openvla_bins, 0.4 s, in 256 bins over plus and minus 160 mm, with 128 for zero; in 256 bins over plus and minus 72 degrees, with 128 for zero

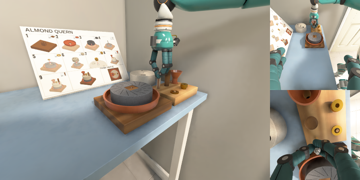R 93 -64 453, -1 93 38, 52 32 -79, 0, tips 0 -9 145, 12 3 145, -12 11 146. L -303 -170 78, 67 34 66, 58 31 -75, 126, tips 0 75 145, 12 -74 147, -12 -74 147. Base. Head -31 22. Camera 1003, 0 -93 -37

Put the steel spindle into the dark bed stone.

125 114 120 128 126 127 0 128 126 129 128 130 129 128 129 128 128 128 128 128 128 128 255 128 128 128 128 128 128 128 128 128 128 128 128 128 128
